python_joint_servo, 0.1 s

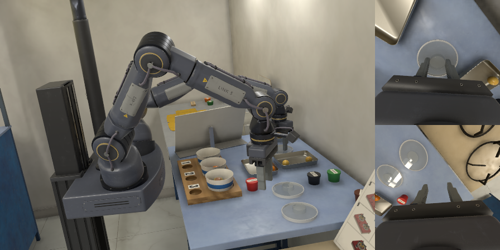R joints 12 32 2 90 -25 57 33, 502 -318 991, 1 1 -100, -50 -86 -1, 49. L joints -3 74 -20 39 0 67 37, 675 231 872, 0 0 -100, 64 -77 0, 40. Torso joints 576. Base. Camera 329 -1271 1472, -3 96 -29, 99 0 -11
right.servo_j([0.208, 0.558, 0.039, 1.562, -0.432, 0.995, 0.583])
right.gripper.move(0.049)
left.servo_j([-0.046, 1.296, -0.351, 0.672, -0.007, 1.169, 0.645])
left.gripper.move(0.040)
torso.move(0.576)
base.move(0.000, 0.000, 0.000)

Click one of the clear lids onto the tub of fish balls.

left.servo_j([-0.060, 1.263, -0.355, 0.724, -0.009, 1.150, 0.652])
left.gripper.move(0.036)
